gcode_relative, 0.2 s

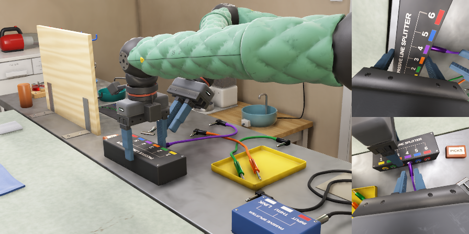R 711 254 933, 48 52 -70, 73 -68 0, 20. L 754 345 907, 0 0 -100, -68 -73 0, 80. Camera 547 1260 1286, 14 -94 -31, -99 -13 -4

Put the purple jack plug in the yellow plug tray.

T1 G91 G1 X1.6 Y2.4 Z-4.1
T2 G91 G1 X0.0 Y0.0 Z0.0 A0.0 B0.0 C0.0 S69.7
